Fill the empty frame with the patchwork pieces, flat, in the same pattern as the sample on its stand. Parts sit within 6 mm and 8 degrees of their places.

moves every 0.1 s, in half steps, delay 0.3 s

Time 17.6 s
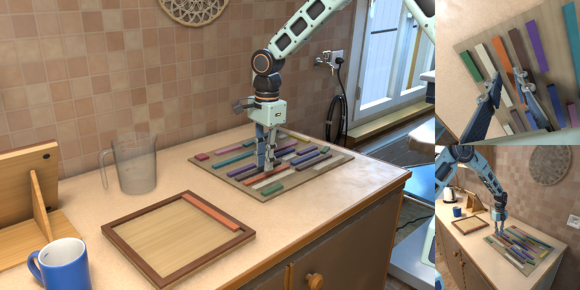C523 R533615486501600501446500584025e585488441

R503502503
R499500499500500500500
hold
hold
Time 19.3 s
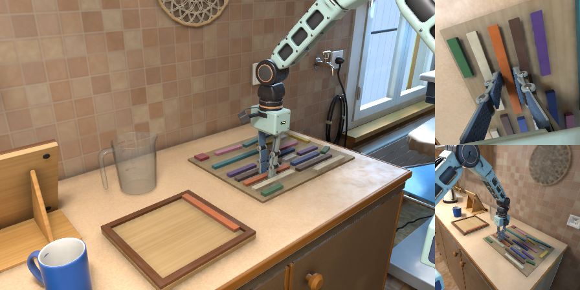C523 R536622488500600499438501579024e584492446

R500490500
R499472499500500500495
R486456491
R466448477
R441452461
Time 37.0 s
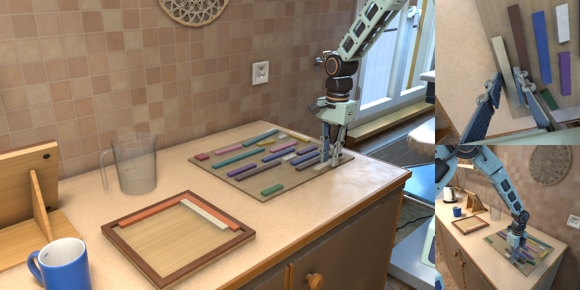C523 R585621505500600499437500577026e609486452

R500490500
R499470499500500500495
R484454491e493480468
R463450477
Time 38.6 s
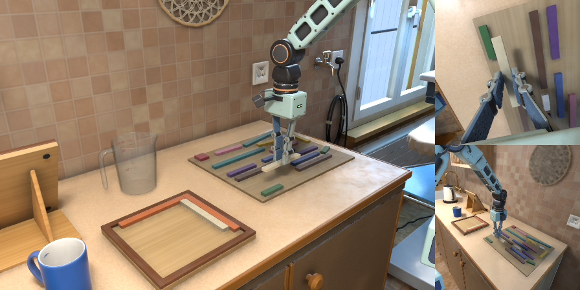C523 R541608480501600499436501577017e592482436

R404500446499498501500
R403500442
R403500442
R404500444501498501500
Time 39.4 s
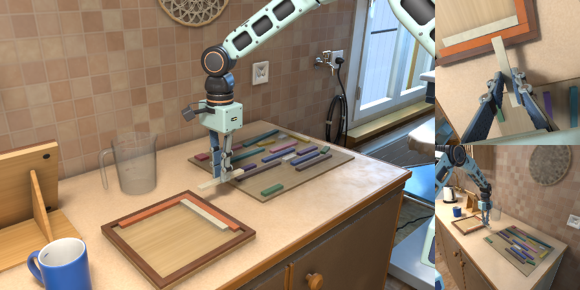C523 R499608456501600499435501576017e570494430

R411520448
R423524456
R441526467
R457522476
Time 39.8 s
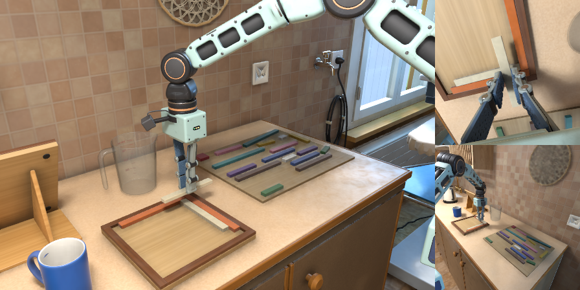C523 R479610444501600499435501576017e556506425

R473514484
hold
R497500500
hold
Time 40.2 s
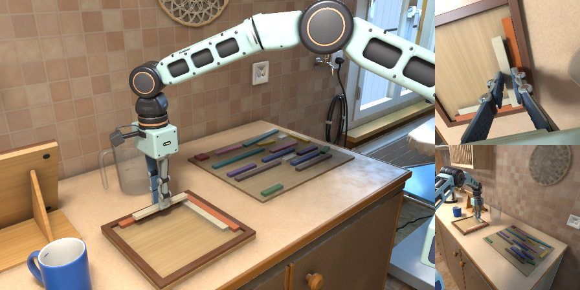C523 R465615437501600500435501576017e547519421

hold
R500508500
R501516501
R500518503
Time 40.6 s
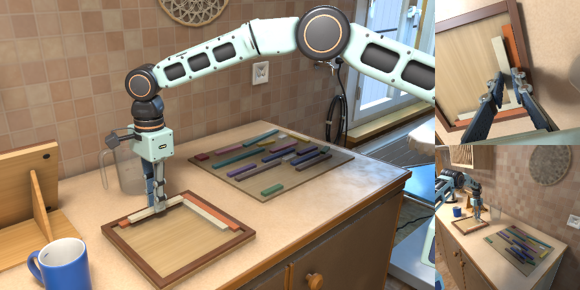C523 R463615436500600500435501576017e546521421

R500514503
R500508506
R501504507
R500500506
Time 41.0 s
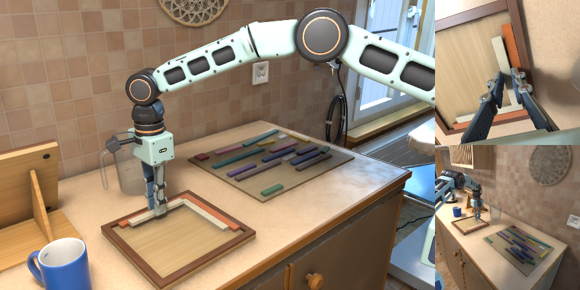C523 R464618436501600500435501576017e546522421

hold
hold
R500500500500498500510
R500500500500498500509
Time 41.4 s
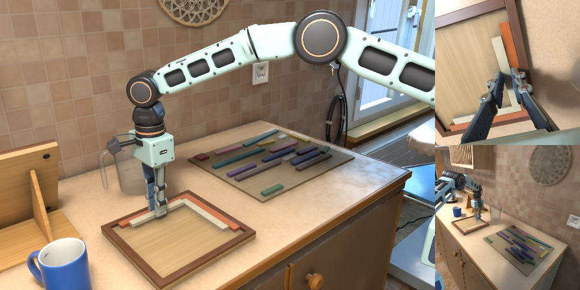C523 R464619437501600500435501576017e546523422

R501500501500500500500
hold
R500498503
R503484503
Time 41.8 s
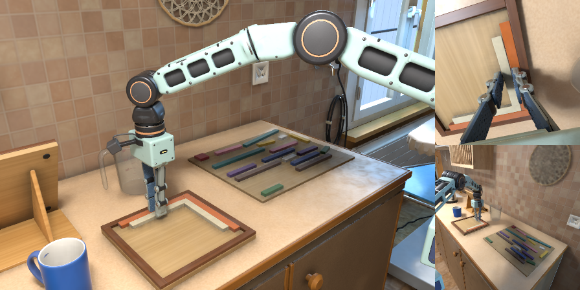C523 R464619437501600500434501575025e546523422

R508466509
R528458528
R548464551
R564474569500502500500
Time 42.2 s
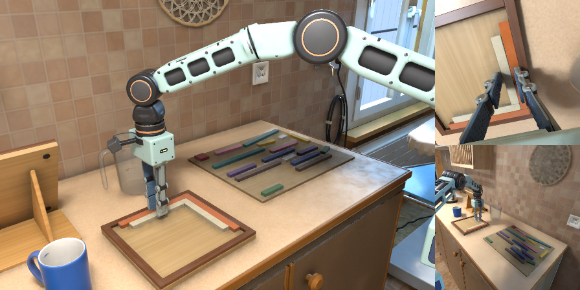C523 R464618438501600500434501576027e546522422

R572484578
R575494581
R576498582e541464531
R576500582500502497500
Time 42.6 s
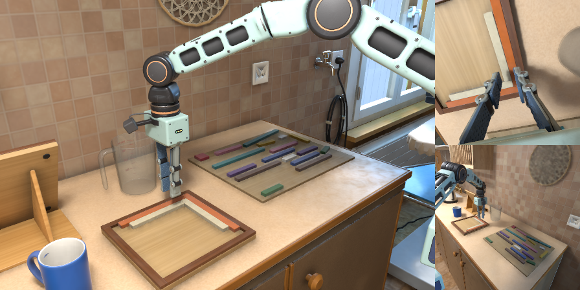C523 R473610448500600500435500576027e553511427

R576500582
R575500581
R577500584500502500500
R576500582
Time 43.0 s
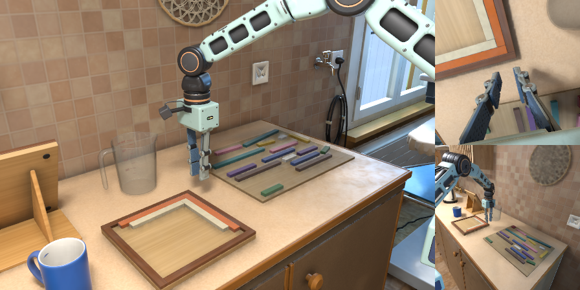C523 R490609465500600500436501576027e563502434

R576500582
R577500584
R577500584
R576500582500502500500
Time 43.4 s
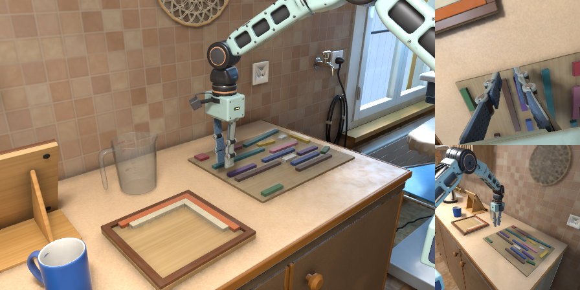C523 R506609483500600499436501577027e572498442

R575500581
R577500584501502499500
R575500581
R577502584
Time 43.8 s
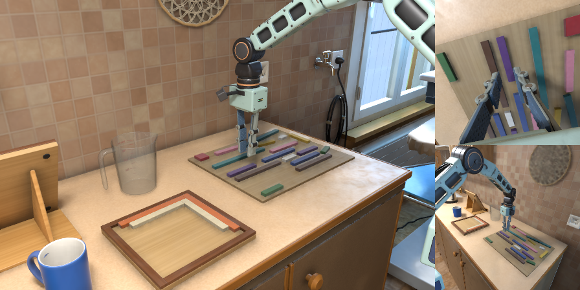C523 R523609501500600499437501577027e581497450

R577502584500502500500
R575508581
R573516579
R565522570
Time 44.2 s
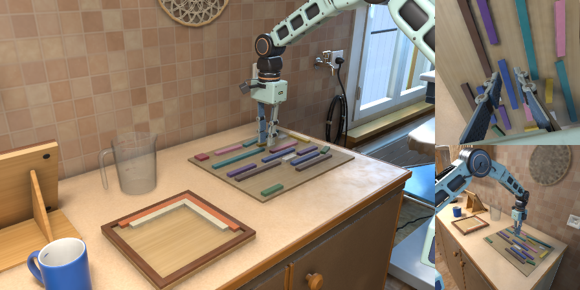C523 R540609519500600499437501578027e589500458

R555526558501502499500
R541524543
R527518530
R515508516
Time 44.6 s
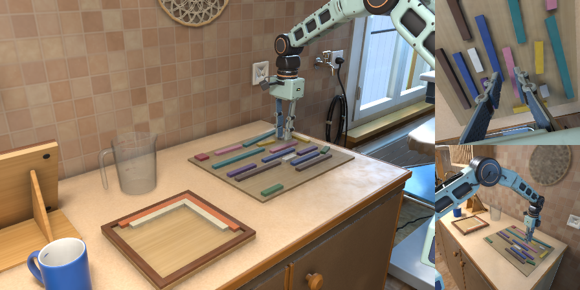C523 R556612536500600499438501578027e595506467

R504502504
hold
hold
R499512501
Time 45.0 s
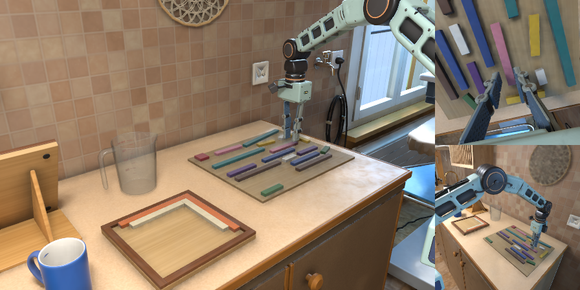C523 R562616543500600499439501579027e598511471

R499522501
R499524501
R499520501
R500514500
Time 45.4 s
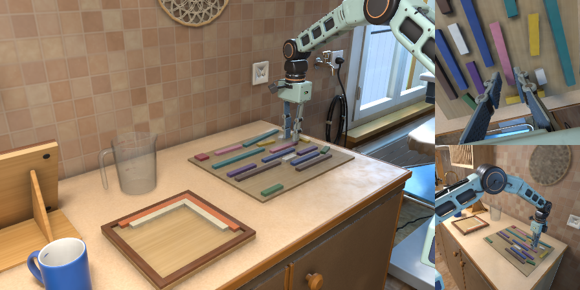C523 R562617543500600499439501579027e598511471

R500506500
R500502500
hold
hold
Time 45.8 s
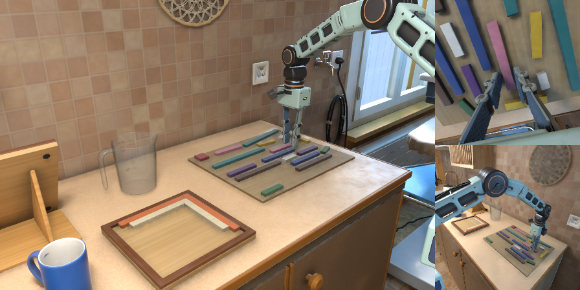C523 R562622543501600499439501579027e597514472

hold
R500500500499500501487
hold
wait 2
R500490500
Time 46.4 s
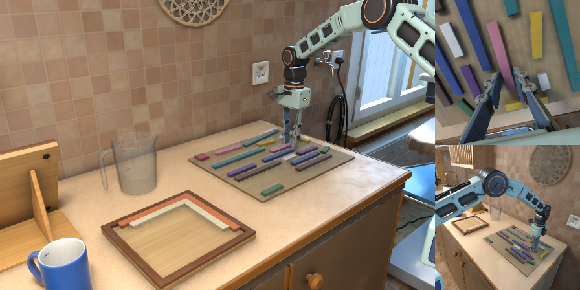C523 R562622543500600499439501579023e597514473

R500472500500500500495
R492456485500504500500
R479448465500512500500
R465452440501522499500
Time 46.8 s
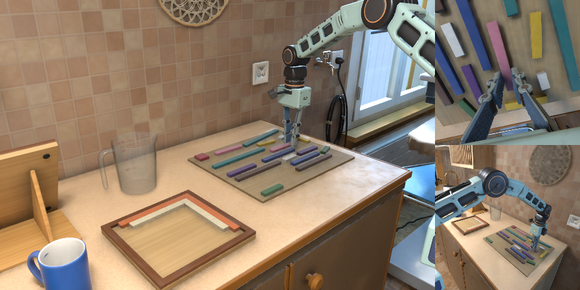C523 R562620543500600499439501579017e597514473

R455464422499528499500
R447480413499532499500
R446492409499534499500e465460443
R446498409500534500500
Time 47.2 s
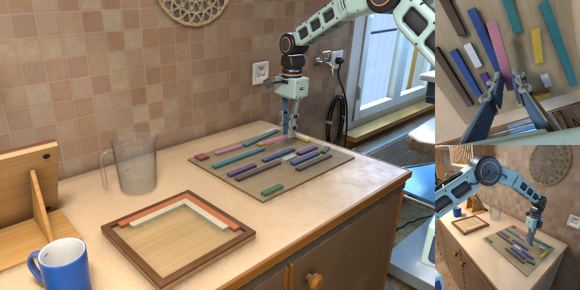C523 R557610534500600500449500586017e596504466

R446498409500534500500
R444500408497534500500
R444500408497534500500
R443500406500536500500
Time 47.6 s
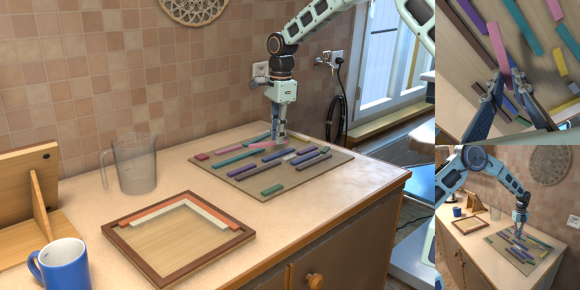C523 R545608514500600500472500596017e590495454

R446500409500534500500
R446500409499534501500
R446500409497534500500
R446500409499534499500
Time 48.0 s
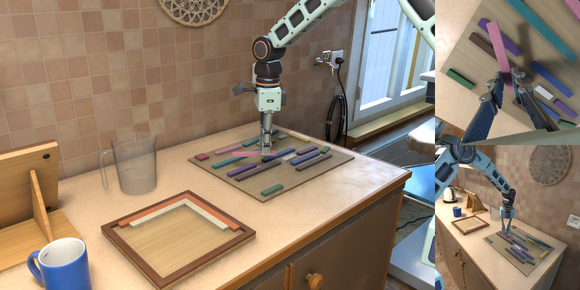C523 R533608494500600500498500600017e584490442

R443500406500534500500
R446500406499534501500
R446500406499536501500
R444500408499536501500
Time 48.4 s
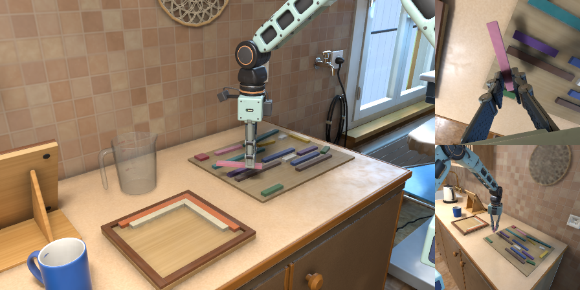C523 R521608474501600500524500597017e578488432

R444500408500534500500
R446506409500534500500
R446514409499534501500
R448520415499532501500
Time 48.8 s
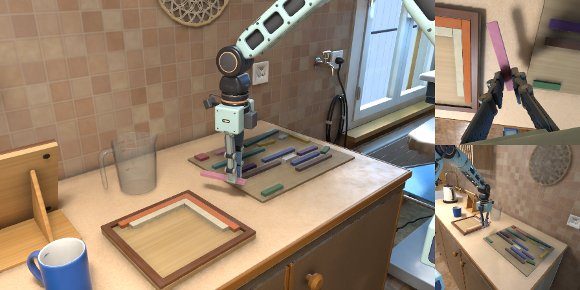C523 R509608454500600500549500587017e572487421

R456524424500528500500
R465524440500522500500
R477520459499516501500e480518472
R484512476499510501500e488510481
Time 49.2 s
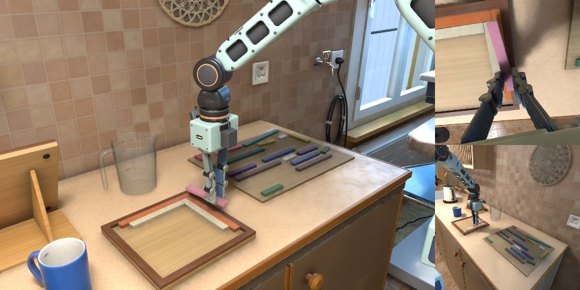C523 R497612435501600500568500573017e566491411

R492506488
hold
hold
hold
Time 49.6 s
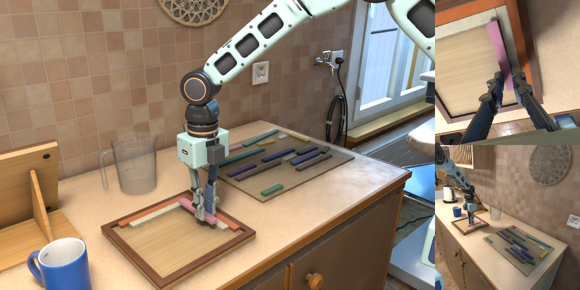C523 R492615427501600500576499565017e561495405

R501508499
R503516500501500501500
R503518500
R501514501
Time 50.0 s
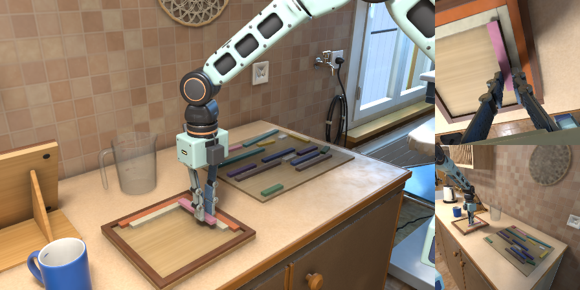C523 R492615427501600500576500565017e560495405

R501508504
R500502508
hold
hold
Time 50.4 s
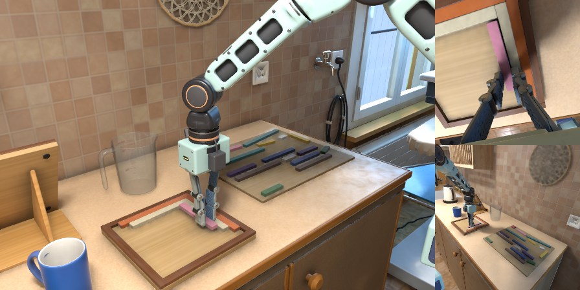C523 R493619427500600500576500565017e560496405

hold
hold
hold
R503500503
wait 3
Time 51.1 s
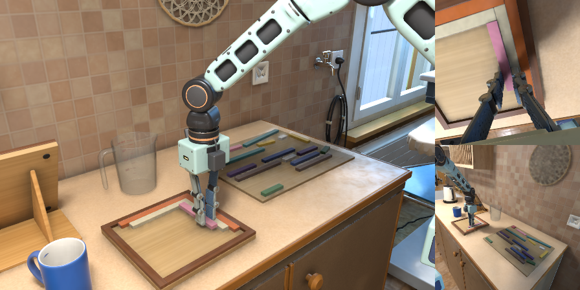C523 R493619428500600500576500565017e560496405

R503502503501500499510
R503502503501500499509
hold
hold
R500492503
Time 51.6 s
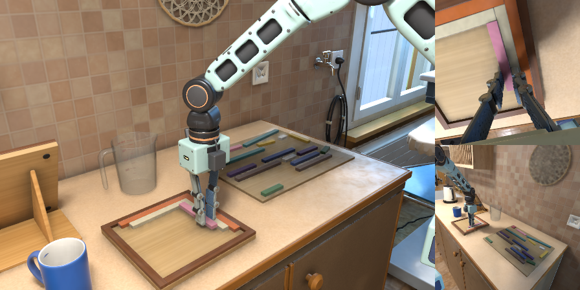C523 R493619428500600500576500565018e560496405

R501474504500498500500
R503462521500490500500
R507462547500480500500
R509472570500472500500
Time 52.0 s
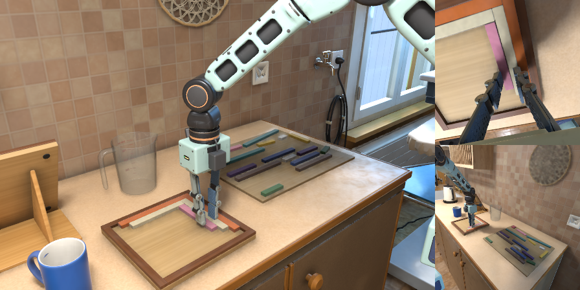C523 R493618429500600501576499565026e560496405

R513482580500468500500
R512488586501466501500
R514494587501464501500
R513498590500464500500
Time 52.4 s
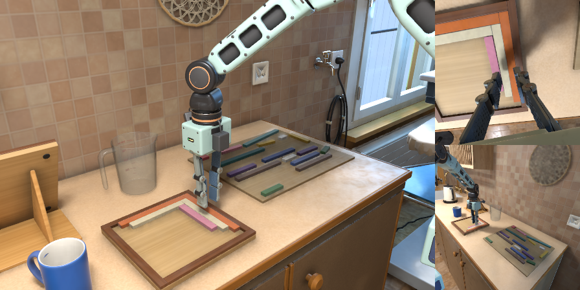C523 R495611438500600501567499575027e563493410

R512500586501466499500
R512502586503466500500
R515500589503464500500
R514500587501464501500
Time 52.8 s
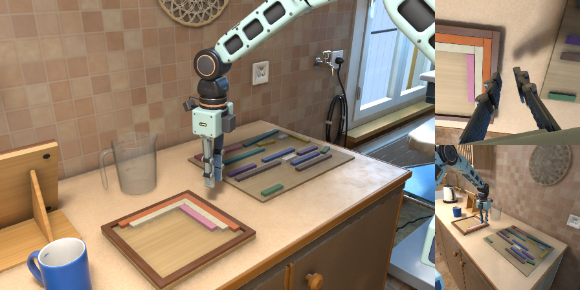C523 R497609457499600501544500590027e565494421

R512500588501464501500
R514500587503466500500
R512500586503466500500
R512500586503464500500
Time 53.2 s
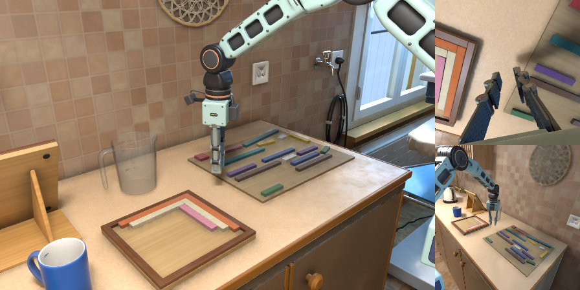C523 R500609476499600501519499598027e566498433

R513500590501464501500
R515502589501464501500
R514504584503466500500
R511508584504466502500
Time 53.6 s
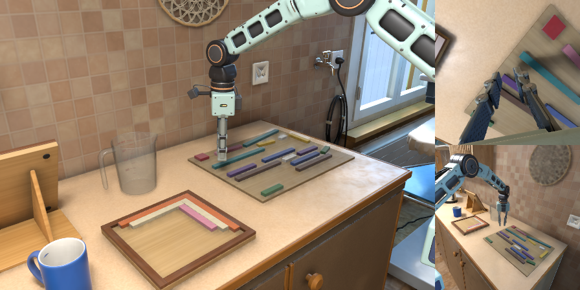C523 R503609495498600502492498600027e568504444

R512514588504466502500
R512520583503468500500
R512524573503470500500
R509524559503476500500
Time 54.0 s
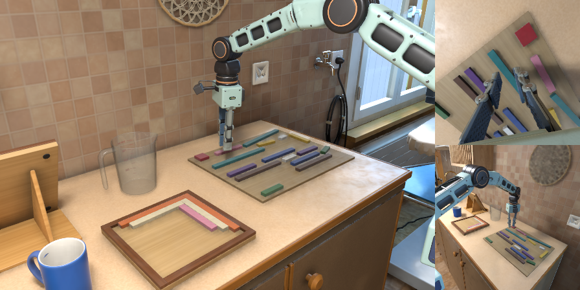C523 R506610514497600502466497594027e570514455

R506520543503482500500
R503514527503490500500
hold
R500500503
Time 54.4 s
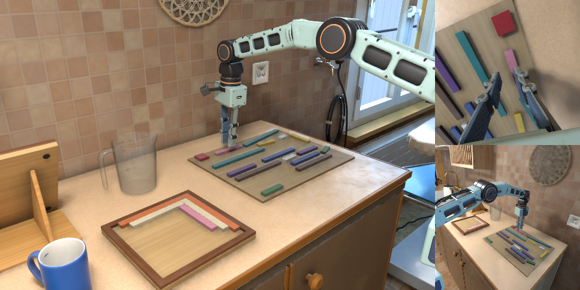C523 R509615530497600502446496584027e570530464

hold
hold
R497510503
R497518503501498501500
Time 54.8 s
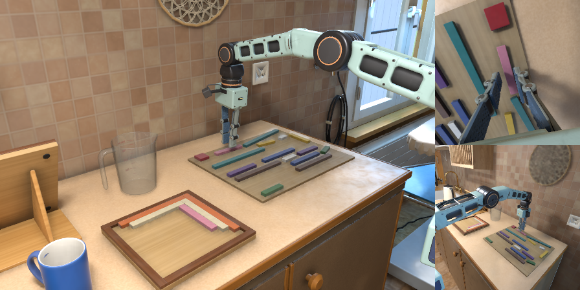C523 R509617533497600503442495581027e570535466

R499524501
R499518501500500500500
R500514500
R499508501
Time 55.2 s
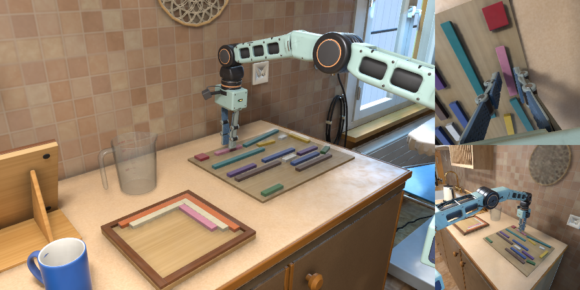C523 R509619534496600504441495581027e570536466

hold
hold
hold
hold
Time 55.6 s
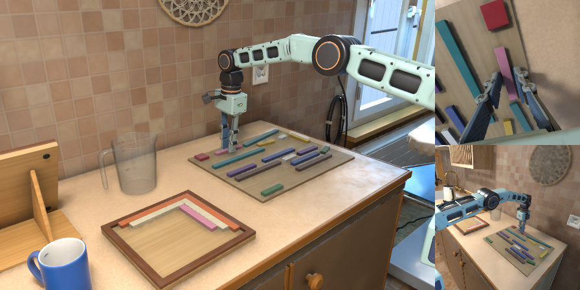C523 R509622534496600504441495581027e569538466

hold
R500500497
hold
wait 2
R500500500500500500487
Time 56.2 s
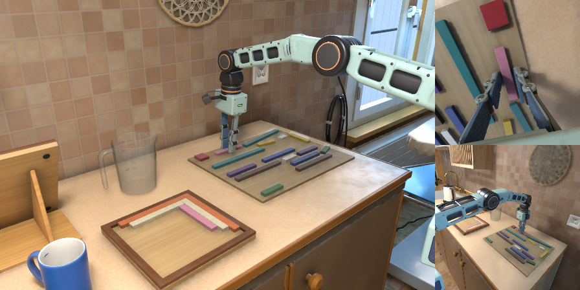C523 R509622534496600504441495581027e569538466

hold
hold
hold
R500498500
R500482500
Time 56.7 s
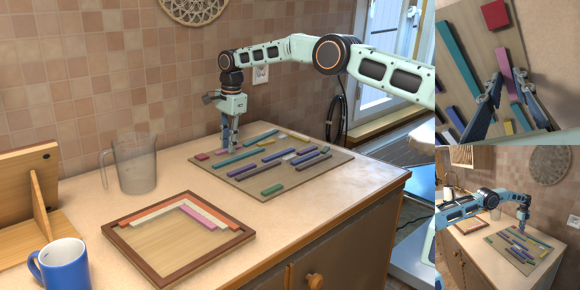C523 R509622533496600504441495581020e569537466

R499462496500500500495
R494450473
R492450446
R486458421500498500500
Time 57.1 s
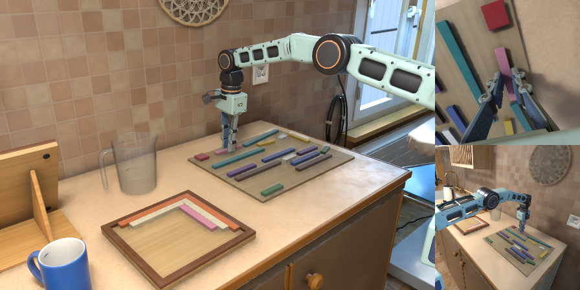C523 R509621533496600504441495581018e570537466

R483470406
R479486398499498499500
R476494395499496499500
R472498396
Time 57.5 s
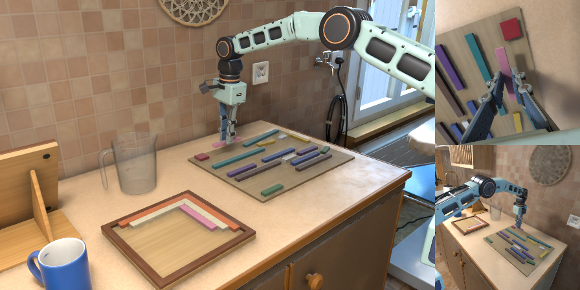C523 R507610523496600504441494581017e571520460

R472498399
R467500398499498499500
R465500397
R462500400500496500500
